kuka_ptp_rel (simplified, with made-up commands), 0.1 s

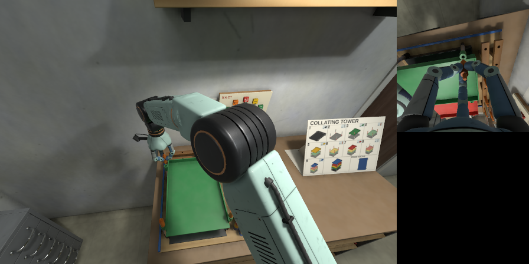R joints -30 35 71 -6 67 73, 509 293 190, 1 -2 -100, 76 -65 2, 7, tips 0 -8 145, 11 6 146, -12 7 146. Torso joints 253. Base. Head -8 40. Camera 58 198 710, 75 -10 -65, -13 -99 0

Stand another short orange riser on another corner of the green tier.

PTP_REL {A1 -0.21, A2 0.44, A3 0.31, A4 -0.78, A5 -0.56, A6 0.64}
GRIP(33.3)
SET_index({index_x 0.0, index_y 1.1, index_z 0.8})
